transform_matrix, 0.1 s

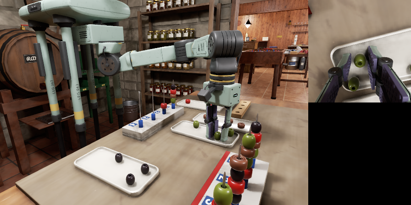R 799 -144 39, 0 0 -100, -95 31 0, 28. Base. Camera 942 -661 291, -55 78 -29, 82 57 -3
matrix: -0.307 -0.952 0.001 0.799 -0.952 0.307 -0.001 -0.144 0.000 -0.002 -1.000 0.039; gripper: 0.028
base: 0.000 0.000 0.000

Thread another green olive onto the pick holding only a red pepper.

gripper: 0.016
